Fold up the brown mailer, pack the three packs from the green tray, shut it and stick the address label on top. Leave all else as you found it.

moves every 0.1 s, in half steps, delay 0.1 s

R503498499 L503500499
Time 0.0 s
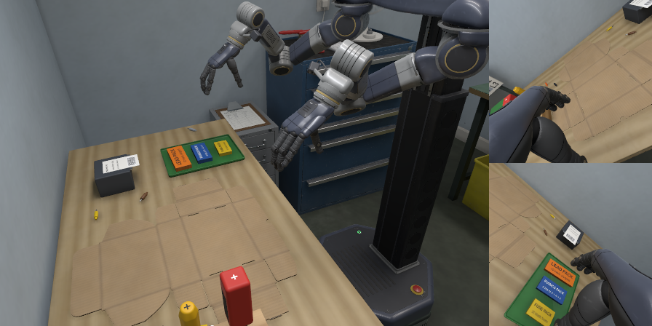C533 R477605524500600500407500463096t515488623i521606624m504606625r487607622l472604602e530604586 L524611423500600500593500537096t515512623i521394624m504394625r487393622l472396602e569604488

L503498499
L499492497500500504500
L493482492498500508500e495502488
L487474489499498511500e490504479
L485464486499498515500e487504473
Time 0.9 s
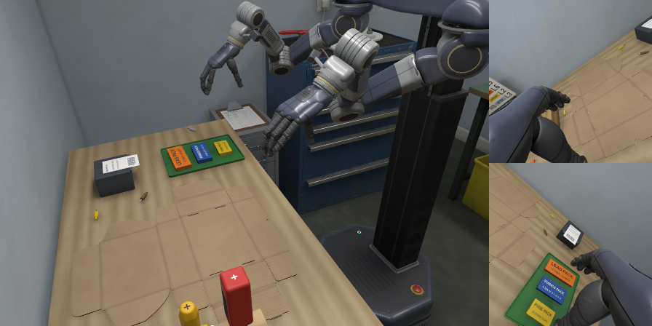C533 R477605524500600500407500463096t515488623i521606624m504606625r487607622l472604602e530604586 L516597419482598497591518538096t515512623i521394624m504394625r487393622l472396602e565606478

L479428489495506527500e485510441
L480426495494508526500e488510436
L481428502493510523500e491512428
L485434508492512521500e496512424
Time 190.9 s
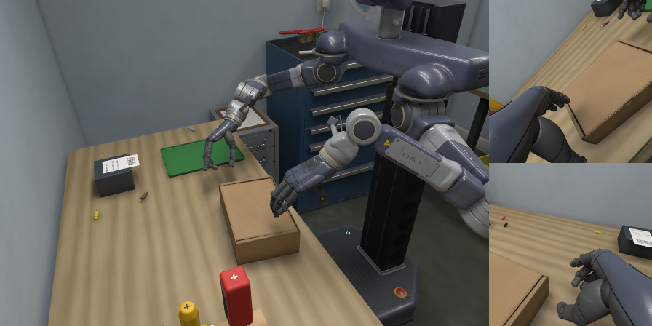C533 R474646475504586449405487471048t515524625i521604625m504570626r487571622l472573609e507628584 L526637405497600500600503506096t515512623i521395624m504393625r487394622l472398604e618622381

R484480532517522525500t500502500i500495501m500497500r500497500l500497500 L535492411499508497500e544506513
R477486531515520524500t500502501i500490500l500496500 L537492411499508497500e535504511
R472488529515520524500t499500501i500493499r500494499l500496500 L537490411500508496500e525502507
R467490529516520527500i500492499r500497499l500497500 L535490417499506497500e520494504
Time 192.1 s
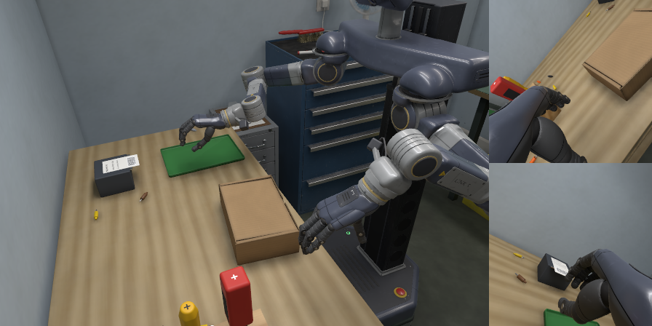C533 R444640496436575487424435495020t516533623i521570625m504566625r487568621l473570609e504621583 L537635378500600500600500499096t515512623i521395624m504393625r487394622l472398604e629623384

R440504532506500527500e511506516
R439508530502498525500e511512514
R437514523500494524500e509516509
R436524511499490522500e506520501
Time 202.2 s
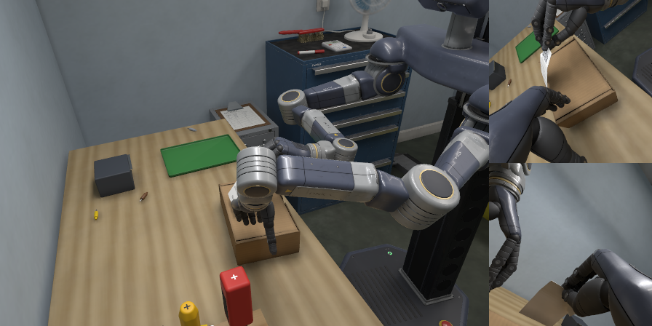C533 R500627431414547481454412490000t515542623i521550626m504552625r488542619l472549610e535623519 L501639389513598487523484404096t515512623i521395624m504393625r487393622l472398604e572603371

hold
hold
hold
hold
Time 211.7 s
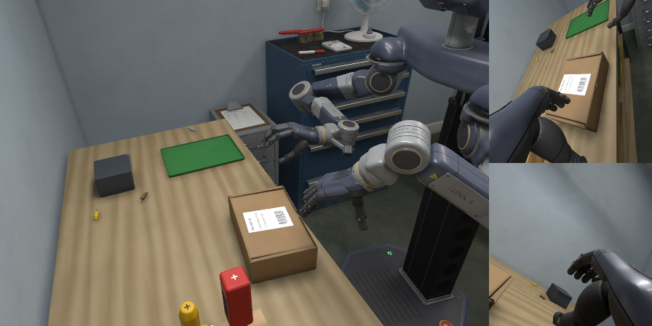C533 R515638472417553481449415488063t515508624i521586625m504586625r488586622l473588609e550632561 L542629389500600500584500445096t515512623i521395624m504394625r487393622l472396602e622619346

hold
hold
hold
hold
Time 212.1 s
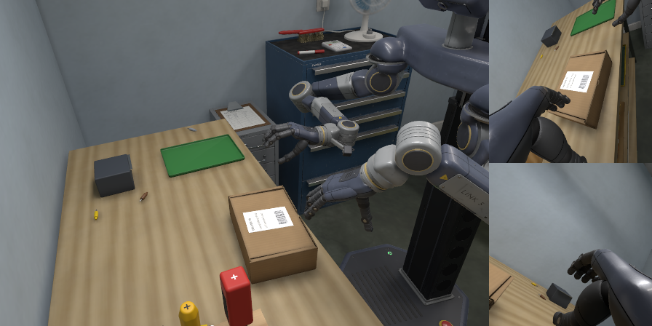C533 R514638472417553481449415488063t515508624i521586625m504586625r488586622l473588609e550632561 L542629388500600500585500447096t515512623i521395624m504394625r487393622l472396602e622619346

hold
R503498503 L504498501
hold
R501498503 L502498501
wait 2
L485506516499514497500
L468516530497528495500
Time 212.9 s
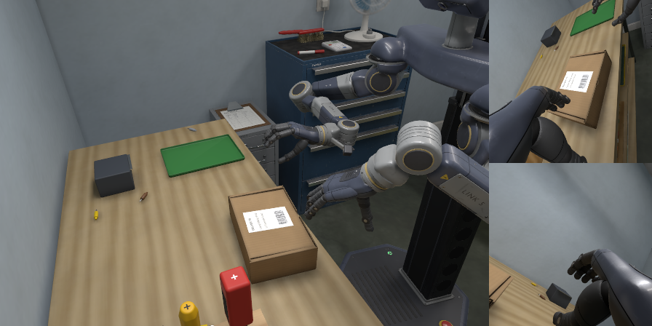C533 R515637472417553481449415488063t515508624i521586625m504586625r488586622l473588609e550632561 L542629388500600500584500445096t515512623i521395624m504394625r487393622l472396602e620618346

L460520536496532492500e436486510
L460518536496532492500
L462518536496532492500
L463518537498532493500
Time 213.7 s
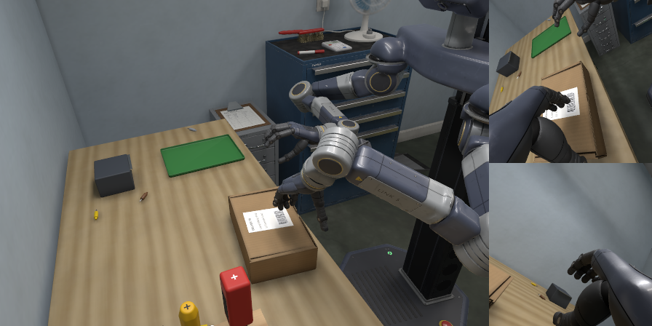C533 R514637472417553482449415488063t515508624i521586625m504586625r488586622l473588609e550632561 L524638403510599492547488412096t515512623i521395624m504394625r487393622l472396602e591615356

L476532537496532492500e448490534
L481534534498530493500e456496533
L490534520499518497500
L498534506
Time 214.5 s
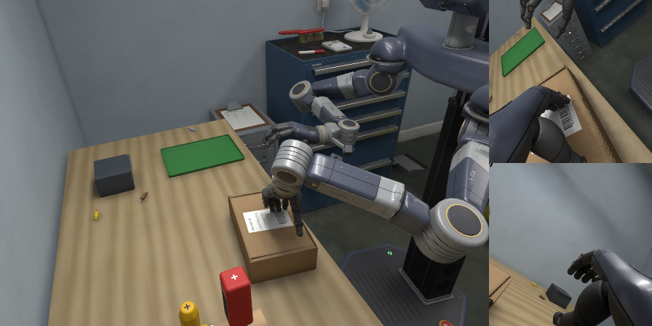C533 R515637472417553481449415488063t515508624i521586625m504586625r488586622l473588609e550632561 L519648411511599488524485404096t515512623i521395624m504394625r487393622l472396602e583616362

L509478463m500499501
L518490436e525494479
L515512450m500501500e522502484
L508526481
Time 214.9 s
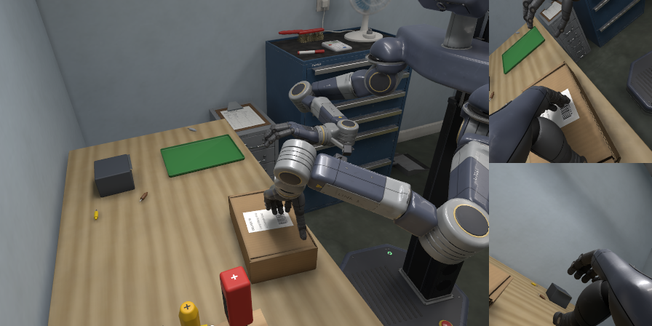C533 R515637472417553481449415488063t515508624i521586625m504586625r488586622l473588609e550632561 L521646402512598487524484404096t515512623i521395624m504393626r487393622l472396602e587615359

L502522501
L499508502
L500492500
L502478501
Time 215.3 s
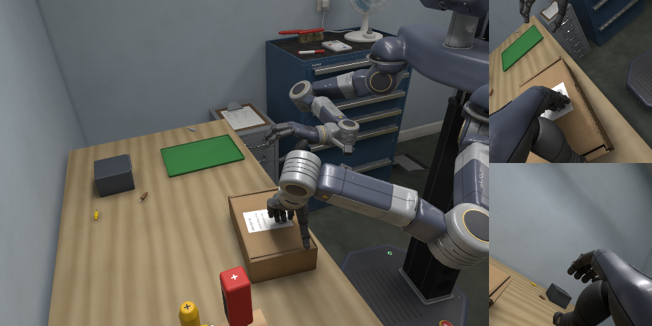C533 R515637472417553481449415488063t515508624i521586625m504586625r488586622l473588609e550632561 L521648401512599488524485404096t515512623i521395624m504395625r487393622l472396602e587616359

L502478501m500499500
hold
hold
hold
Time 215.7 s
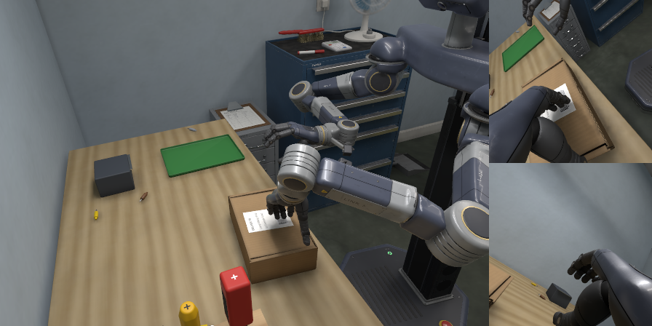C533 R515637472417553481449415488063t515508624i521586625m504586625r488586622l473588609e550632561 L521645401512598487524484404096t515512623i521395624m504393625r487393622l472396602e587615359

hold
hold
L466498494
L439498487
L454512492
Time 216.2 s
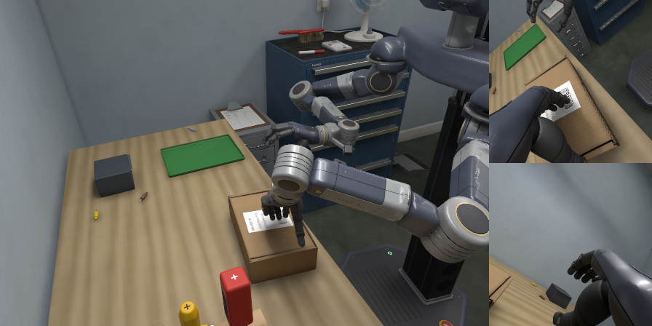C533 R515637472417553482449415488063t515508624i521586625m504586625r488586622l473588609e550632561 L514645399512598487524484404096t515512623i521395624m504393625r487393622l472396602e582613362

L485526500e491502508
L502520501
hold
L503494499
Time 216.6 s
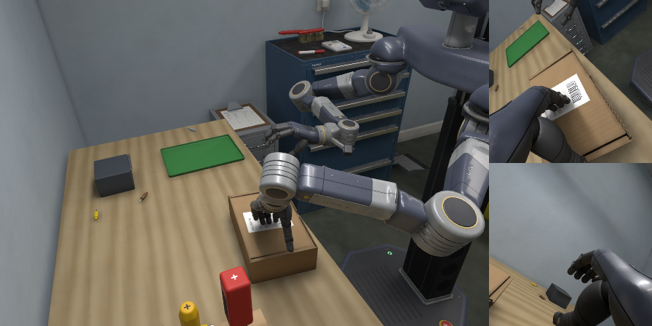C533 R515637472417553481449415488063t515508624i521586625m504586625r488586622l473588609e550632561 L512648399511599488524485404096t515512623i521395624m503393625r487393622l472396602e581613363

L496478499
L468476494
L445488489m500501500
L460512494
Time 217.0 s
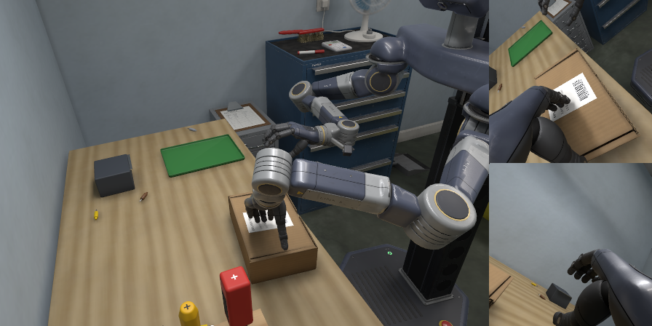C533 R515637472417553482449415488063t515508624i521586625m504586625r488586622l473588609e550632561 L505645397512598487524485404096t515512623i521395624m504393625r487393622l472396602e575609368

L488526498
L501522498
L503508497
L503492499
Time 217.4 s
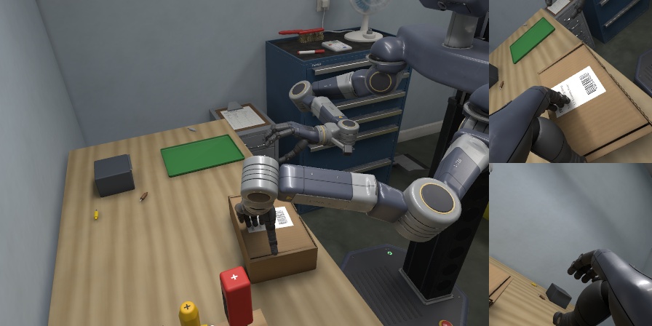C533 R515637472417553481449415488063t515508624i521586625m504586625r488586622l473588609e550632561 L503648397512599488524485404096t515512623i521395624m504393625r487393622l472396602e574610369

L505474497498498499500m500500501
L521452488501488503500e523482474
L540442473502476507500
L554448462504470508500
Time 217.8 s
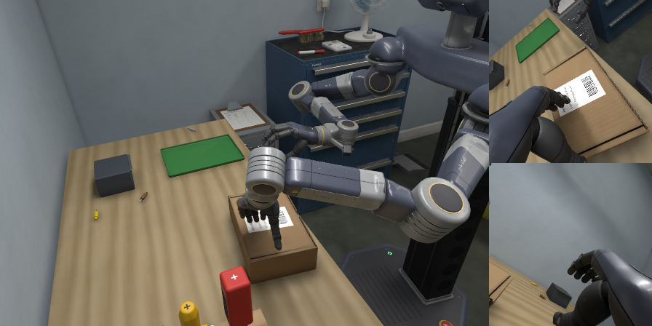C533 R514638472417553481449415488063t515508624i521586625m504586625r488586622l473588609e550632561 L507639394511599489533486407096t515512623i521395624m504393625r487393622l472396602e580607363

L558458461506470508500
L562470461506470508500
L564476461506470508500e586518453
L567480460504470508500e583514461
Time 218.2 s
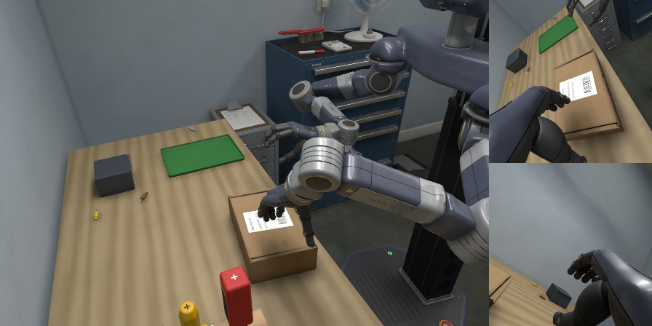C533 R514637472417553481449415488063t515508624i521586625m504586625r488586622l473588609e550632561 L520632385506600495555493417096t515512623i521395624m504393625r487393622l472396602e598611352

L569482461505470506500e587518468
L571482461506470506500e585520476
L563484465506472508500e581518483
L540490479503484505500e546514493
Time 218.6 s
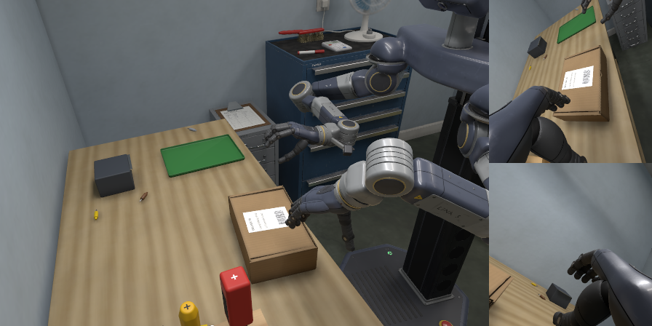C533 R515637472417553481449415488063t515508624i521586625m504586625r488586622l473588609e550632561 L535628377500600500573500431096t515512623i521395624m504393625r487393622l472396602e617615346

Le511504499
hold
hold
hold
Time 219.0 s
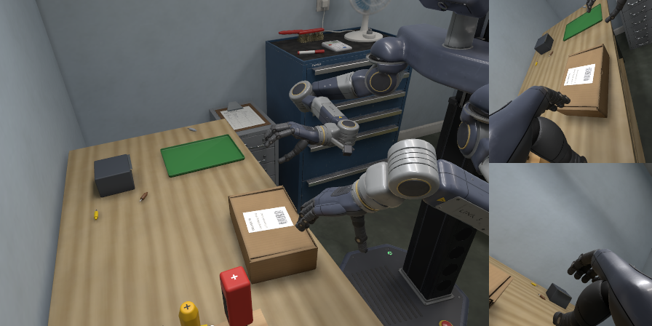C533 R514638472417553481449415488063t515508624i521586625m504586625r488586622l473588609e550632561 L536628376500600500574500433096t515512623i521395624m504393625r487393622l472396602e619616346

hold
hold
hold
hold
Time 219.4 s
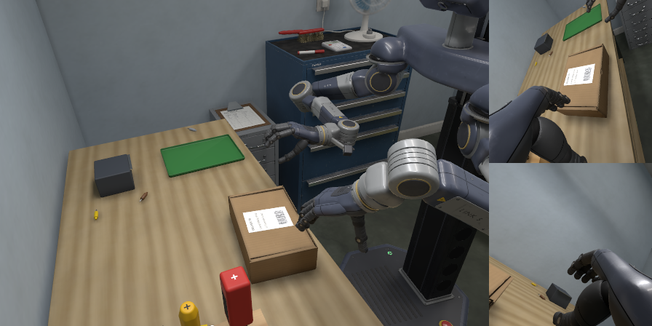C533 R515637472417553481449415488063t515508624i521586625m504586625r488586622l473588609e550632561 L536628376500600500574500433096t515512623i521395624m504393625r487393622l472396602e619616346

hold
hold
hold
hold
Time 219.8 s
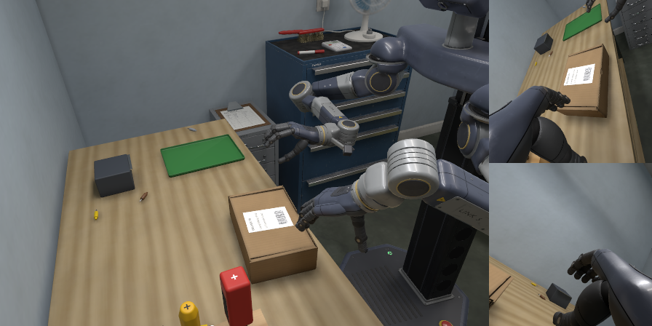C533 R515637472417553481449415488063t515508624i521586625m504586625r488586622l473588609e550632561 L536628376500600500574500433096t515512623i521395624m504393625r487393622l472396602e619616346

hold
hold
hold
hold
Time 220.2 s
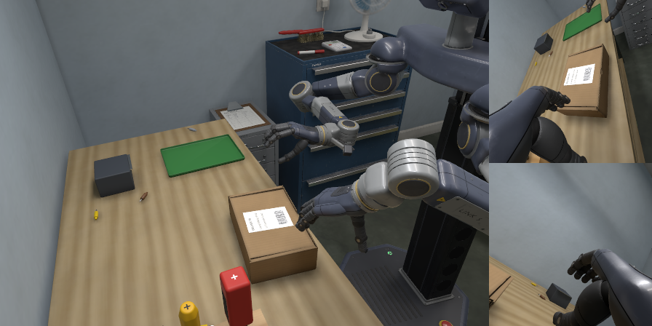C533 R515637472417553481449415488063t515508624i521586625m504586625r488586622l473588609e550632561 L536628376500600500574500433096t515512623i521395624m504393625r487393622l472396602e619616346

done
